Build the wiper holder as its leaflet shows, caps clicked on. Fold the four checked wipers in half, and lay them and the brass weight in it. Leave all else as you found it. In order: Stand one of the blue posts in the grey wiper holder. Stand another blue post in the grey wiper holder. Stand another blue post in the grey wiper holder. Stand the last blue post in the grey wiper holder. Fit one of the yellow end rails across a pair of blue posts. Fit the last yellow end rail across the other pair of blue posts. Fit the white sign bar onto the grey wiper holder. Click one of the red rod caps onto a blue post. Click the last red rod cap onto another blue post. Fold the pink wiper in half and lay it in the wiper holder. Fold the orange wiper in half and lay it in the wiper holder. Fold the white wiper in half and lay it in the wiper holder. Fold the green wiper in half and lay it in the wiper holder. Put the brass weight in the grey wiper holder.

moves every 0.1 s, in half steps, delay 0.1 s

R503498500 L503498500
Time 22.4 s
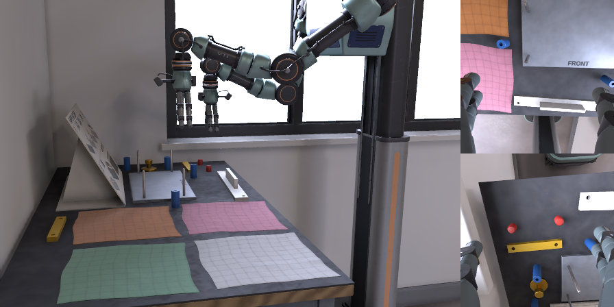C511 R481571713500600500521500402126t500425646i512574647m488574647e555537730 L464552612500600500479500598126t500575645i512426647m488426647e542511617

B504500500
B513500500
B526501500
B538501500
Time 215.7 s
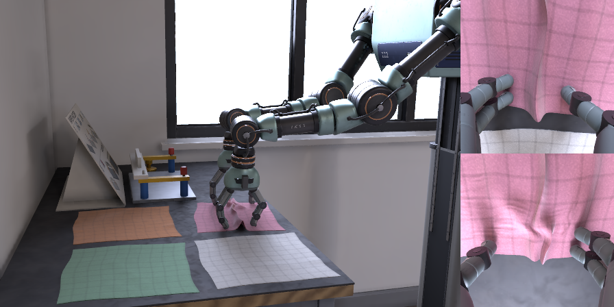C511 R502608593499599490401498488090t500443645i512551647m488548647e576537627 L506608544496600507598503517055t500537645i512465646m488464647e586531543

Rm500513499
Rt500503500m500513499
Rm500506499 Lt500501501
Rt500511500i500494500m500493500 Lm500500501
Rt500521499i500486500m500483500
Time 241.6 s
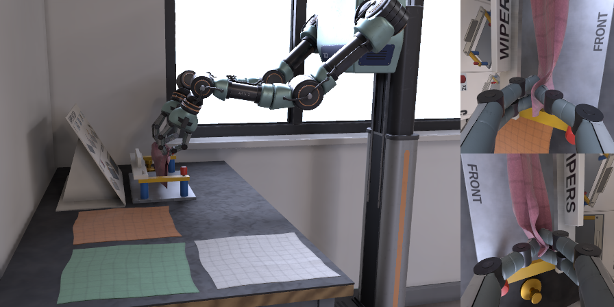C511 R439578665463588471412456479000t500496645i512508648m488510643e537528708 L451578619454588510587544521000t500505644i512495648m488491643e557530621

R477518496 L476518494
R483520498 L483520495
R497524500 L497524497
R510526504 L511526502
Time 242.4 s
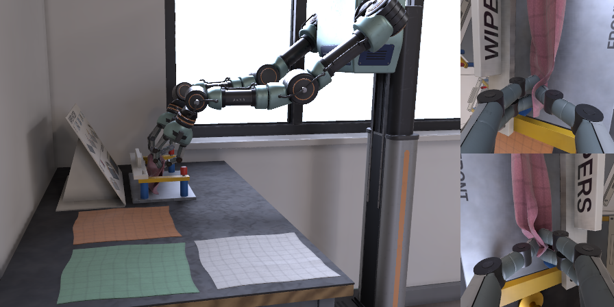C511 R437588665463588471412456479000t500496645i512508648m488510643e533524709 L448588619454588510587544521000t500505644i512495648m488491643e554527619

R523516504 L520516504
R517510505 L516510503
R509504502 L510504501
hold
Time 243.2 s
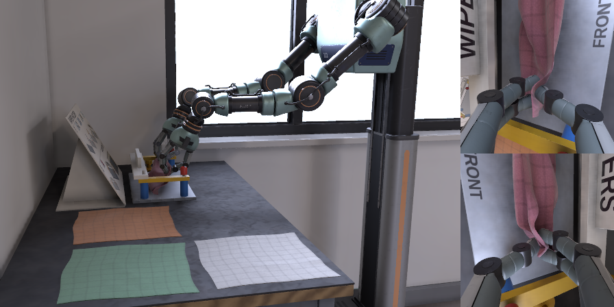C511 R441592666463588471412456479000t500496645i512508648m488510643e538529709 L452592620454588510587544521000t500505644i512495648m488491643e559531620

hold
hold
R504502501 L506500502
R509504502 L510504504
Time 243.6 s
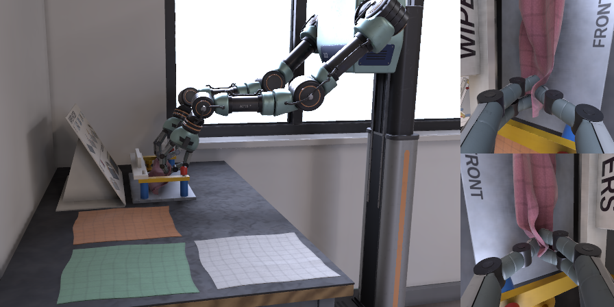C511 R441592666463588471412456479000t500496645i512508648m488510643e538529709 L452592620454588510587544521000t500505644i512495648m488491643e559531620

R514510505 L514510505
R517510505 L517514505
R519514506 L517514505
R517516505 L517514505
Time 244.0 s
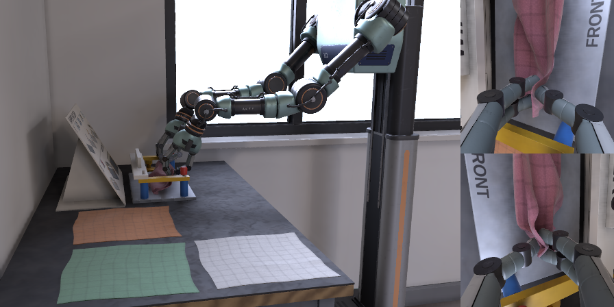C511 R443595666463588470412456479000t500496645i512508648m488510643e540531709 L454595621454588510587544521000t500505644i512495648m488491643e560533621

R517518505 L517518505499502499500
R517518505 L517520505
R514518505501500501500 L516518503500500500500
R514520505 L516518503
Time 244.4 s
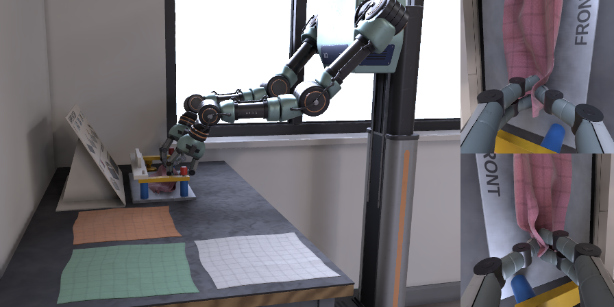C511 R446599667463588471412456479000t500496645i512508648m488510643e543534710 L457599621454588509588543520000t500505644i512495648m488491643e563535622

R516518503 L513518503
R513516503 L513516503
R510514504 L511514502
R509510502 L509510502
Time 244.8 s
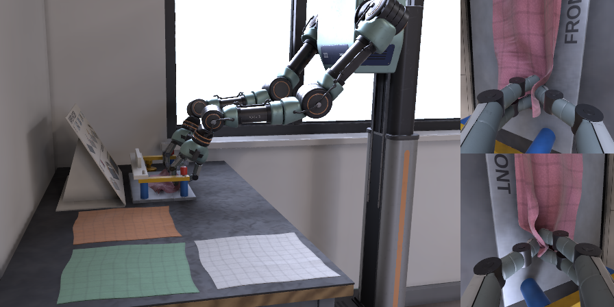C511 R449603668463588471413456479000t500496645i512508648m488510643e545535710 L460603622454588510588543521000t500505644i512495648m488491643e565537623

R506504502
L503500500
hold
hold
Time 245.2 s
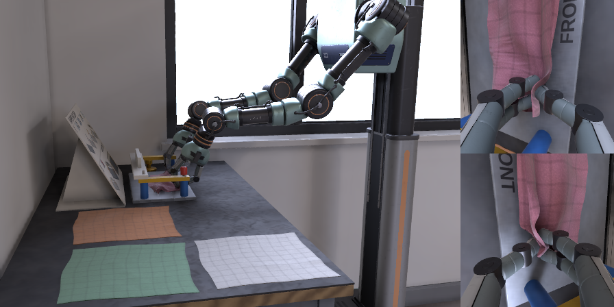C511 R449604668463588471413456479000t500496645i512508648m488510643e545536710 L460604622454588510588543521000t500505644i512495648m488491643e566537623

hold
hold
R497498500 L497498497
R491498498 L491498498
R486498495499500499500 L487498497
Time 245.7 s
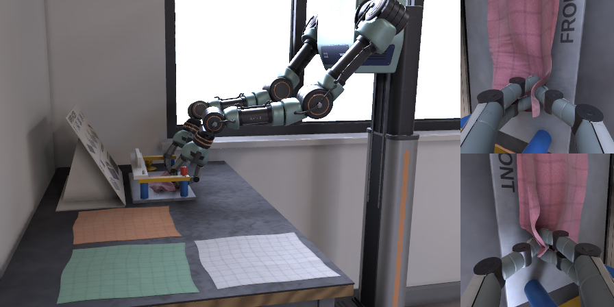C511 R449604668463588471413456479000t500496645i512508648m488510643e545536710 L460604622454588510588543521000t500505644i512495648m488491643e565537622

R486500495 L486498495
R484498497 L486498495
R490498496 L488498495
R496496499
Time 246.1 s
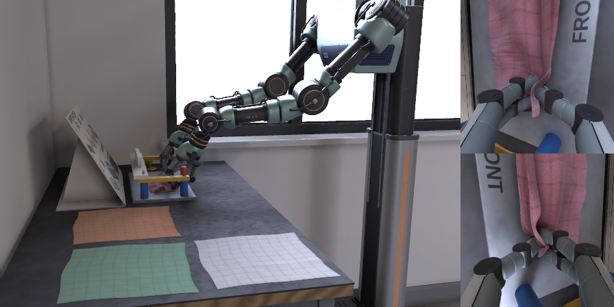C511 R446604667463588471412457479000t500496645i512508648m488510643e540532710 L457604621454588510588543521000t500505644i512495648m488491643e561534621

hold
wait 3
Rt500526482i500474486m500488495 Lt500476484i500525485m500511495
Rt500508492i500490493m500499499 Lt500493494i500507494m500500499
Rt500486499i500510498m500511502 L501496501t500514500i500487498m500488503
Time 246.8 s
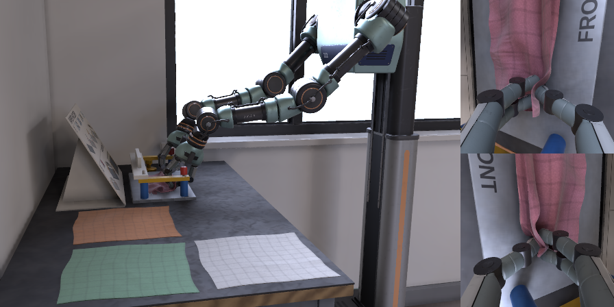C511 R445604667463588470412457479000t500496645i512508648m488510643e539530710 L456604621454588510588543521000t500505644i512495648m488491643e560533620

Rt500478501i500517499m500516503 Lt500522502i500480499m500484504
Rt500475502i500520500m500517503 Lt500524503i500478500m500484504
Ri500514501m500510502 Lt500514502i500486501m500491502
R507502501501500499500t500485501i500505500m500503500 Lt500511501i500495500m500497500
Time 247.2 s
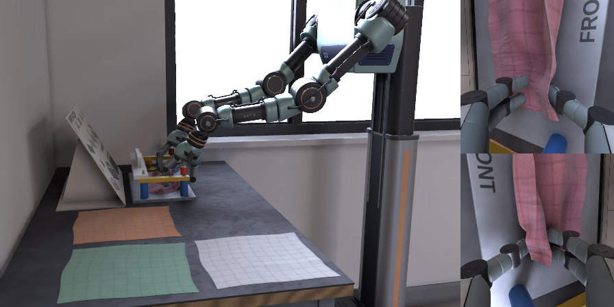C511 R444603667463588470413456479023t500482644i512521646m488523646e539530710 L455603621454588509588544521024t500519644i512479646m488477646e560532620

Rt500487502 Lt500510501
Rt500488502i500499500m500499500
R507504501t500488503 L507504501t500510502
R509504502 L509502502
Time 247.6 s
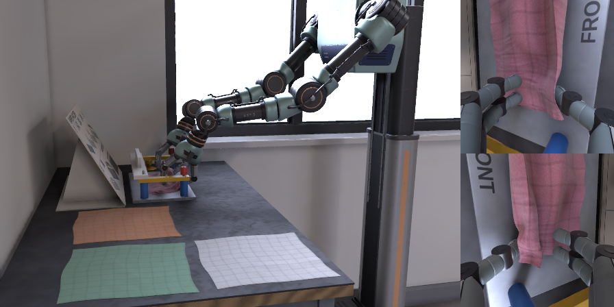C511 R444603667463588471413456479034t500475643i512526646m488526646e539530710 L455603621454588509587544521033t500524644i512474646m488474647e560532620

R509504502t500489503 L509502502t500510503
R509504502t500489503 L509502502
R509504502t500490503 L509502502500500500500
R510504501
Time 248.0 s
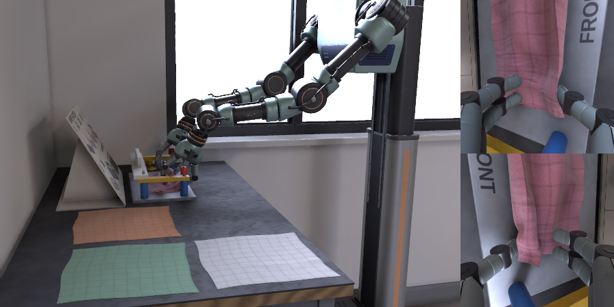C511 R444602667463588471412456479036t500473645i512526646m488526646e539531710 L456602621454588509587544521036t500527645i512474646m488474647e560533621

L507504504
R509500502t500481501i500510500m500510500 L507500504t500517501i500491500m500491500
R509494502500500497500t500471499i500517500m500517500 L509492502500500497500t500527499i500483500m500483500
R511484502501500496500t500470498 L510482504501500496500t500528498
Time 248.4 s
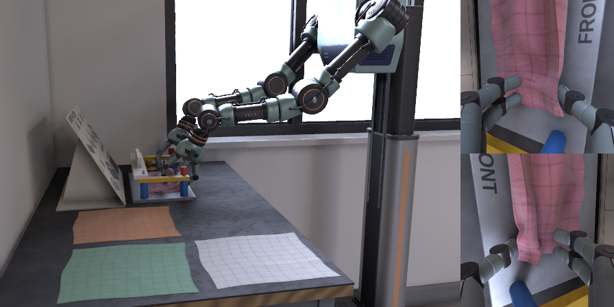C511 R445601667463588471412457479040t500470646i512527647m488527647e540531710 L456602621453588509587544521040t500530646i512473646m488473647e561534621

R511474502502500494500t500475498 L512474505502500494500t500523498
R510464501502500494500t500484498 L510464504502500494500t500513498
R507454501501500493500t500504500 L506454502502500494500t500495501
R507452501501500493500t500514501 L506452502501500493500t500487501
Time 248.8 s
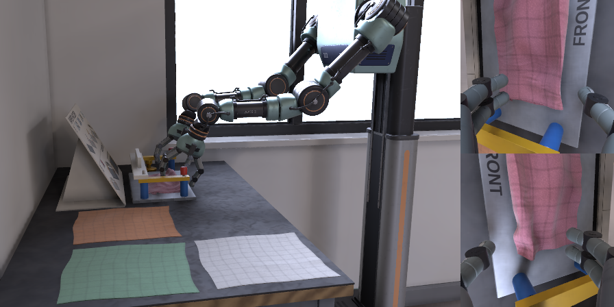C511 R446597667466590472411460479085t500439644i512542647m488542647e541532709 L457597621457590510589541521083t500559644i512458646m488458647e562535622

R504450501501500493500t500516501 L504450501501500493500t500486501
R503452500501500493500 L504452501502500491500
R500450500501500493500 L501452501502500491500
R500452500501500493500 L501454501501500493500
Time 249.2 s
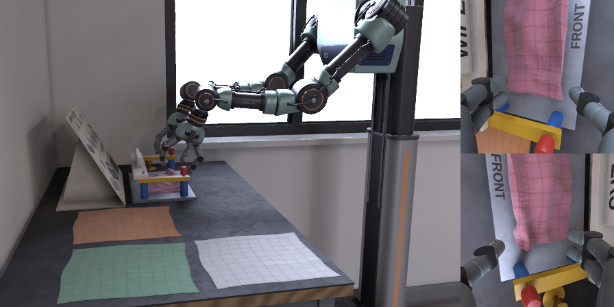C511 R447588668471592473409465478072t500454645i512542646m488542646e540531709 L458587622461592511591536522071t500545645i512457646m488458647e561533622

R501456499502500494500 L500454500502500494500
R503462500502500494500 L503462500502500494500
R503470500501500496500 L503470500501500496500
R503480500501500496500 L503480500500500497500
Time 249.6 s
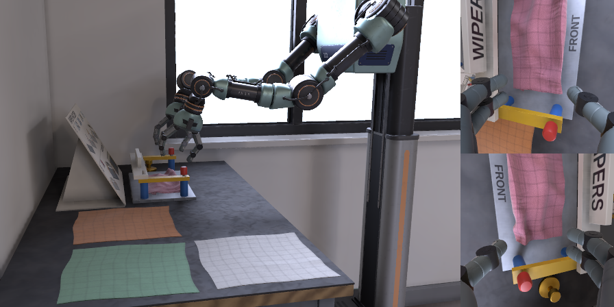C511 R447579667475593474407469478070t500455645i512542646m488542646e538528708 L458579622466593513592531522070t500544645i512457646m488458647e558530622

R503490500
R501494501 L503496500
hold
hold
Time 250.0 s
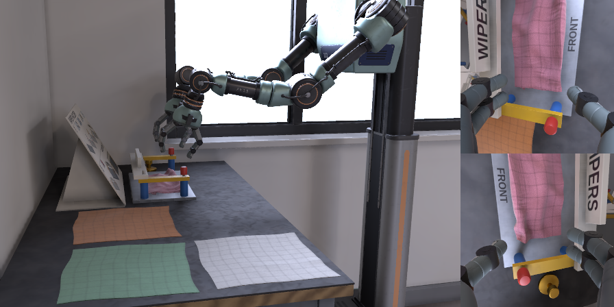C511 R447577667477594475407471478070t500455645i512542646m488542646e536527708 L458577622467593513593530522070t500544645i512457646m488458647e557529622

R510496504501500499500t500492500i500509500m500509500 L509496502500500497500t500508500i500491500m500491500
R517496505502500494500t500486500i500516500m500515500 L516494503498500493500t500515500i500485500m500484500
R526494507505502491500i500514500m500514500 L523492504499500489500i500486500
R529490510508502488500t500492500 L529492504499500486500t500508500
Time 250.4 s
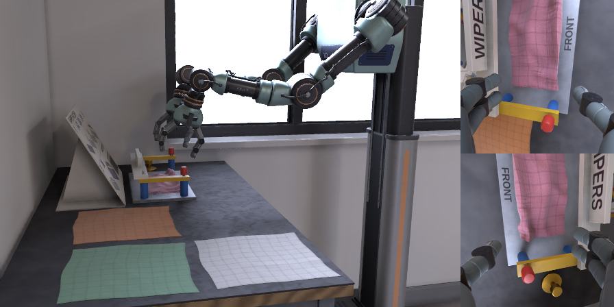C511 R449576668479595476406474478089t500446645i512553647m488552647e537527708 L460576622470595512594527522089t500554645i512448647m488447647e557529622

R535490512509502487500 L533490505499502483500
R538488512509502487500 L534490506498502482500m500499500
R540490512509504484500 L534488506498502482500
R538490512509504484500 L536488508498500482500
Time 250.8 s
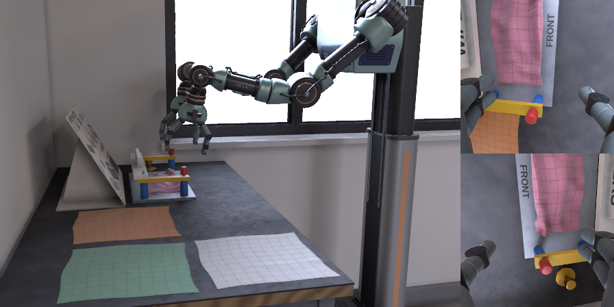C511 R456575670488598482404484478099t500441645i512558647m488558647e538528706 L466575623481598511596516521099t500559645i512442647m488442647e556529623

R535490512509502484500 L534490506498500482500
R533492511509502487500 L530492505499502483500
R529492510506502490500 L526492504499502486500
R523494507505502491500 L521494503498500490500
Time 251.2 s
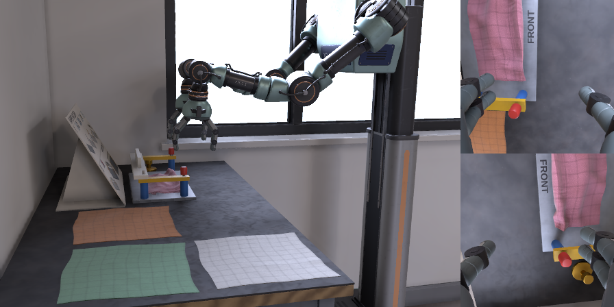C511 R463573673497599488402495480099t500441645i512558647m488558647e539528705 L473573624493599510598505520099t500559645i512442647m488442647e556528624

L511496502500500494500
hold
L503498500
R503498500
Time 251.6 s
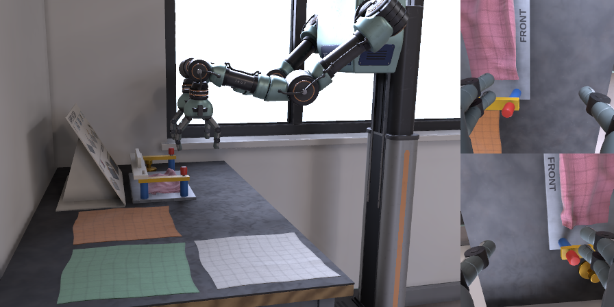C511 R465573674500599489402498480099t500441645i512558647m488558647e539528705 L474573624497599510598501520099t500559645i512442647m488442647e555527625

hold
R504498501
B503504500
B507512500
B513521500
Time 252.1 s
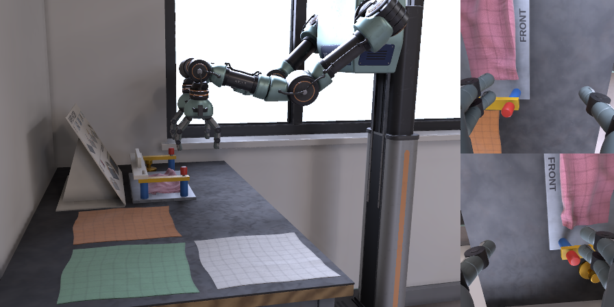C511 R465573673500599489402498480099t500441645i512558647m488558647e539528704 L475573624497599510598501520099t500559645i512442647m488442647e555527624

L501500493500500500500 B518530500
B523537501
L500500494 B527544501
B532551501
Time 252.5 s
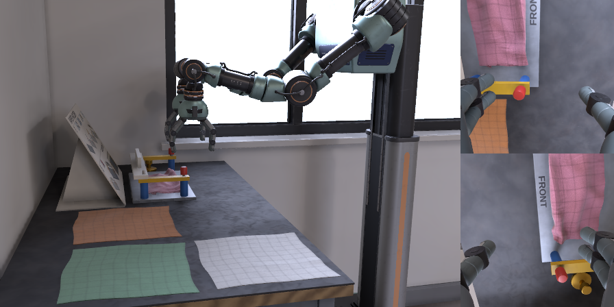C511 R460573661500599489402498480099t500441645i512558647m488558647e535528692 L470573612497600509598501520099t500559645i512442647m488442647e551527612

B534554501
B536558501
B538562501
B538562501
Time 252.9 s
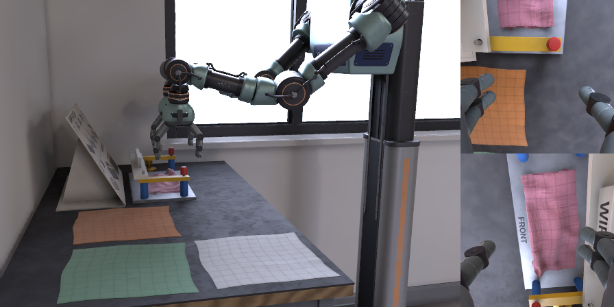C511 R451573637500599489402498480099t500441645i512558647m488558647e526528668 L461573587497600509598501520099t500559645i512442647m488442647e542527587

B538562501
B537560501
B535557501
B534554501
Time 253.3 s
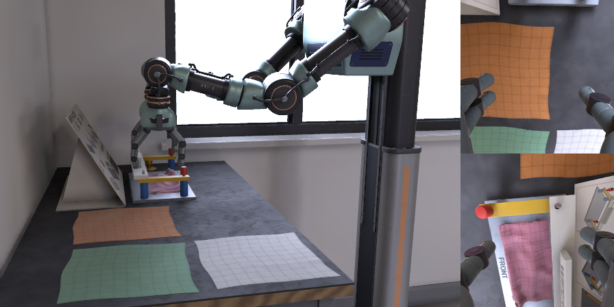C511 R441573608500599490402498479099t500441645i512558647m488558647e516528640 L451573558497599510598501520099t500559645i512442647m488442647e532527560

B529548501
L504496504 B526542501
B521535500
B517526500
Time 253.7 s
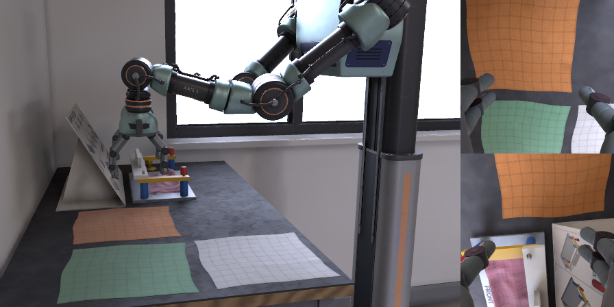C511 R433573584500599490402498479099t500441645i512558647m488558647e508528617 L444573535497599510598501521099t500559645i512442647m488442647e525527537

B511518500
B506509500
hold
hold
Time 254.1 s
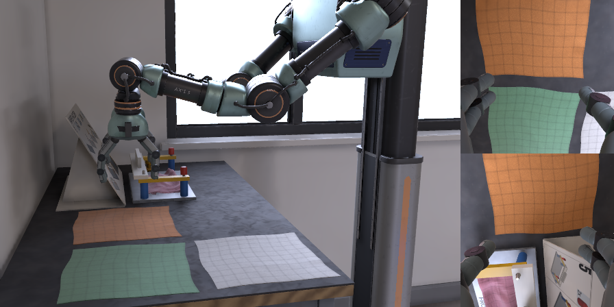C511 R430573575500599490402498479099t500441645i512558647m488558647e505529607 L440573526497599510598501521099t500559645i512442647m488442647e521527528

hold
hold
hold
hold
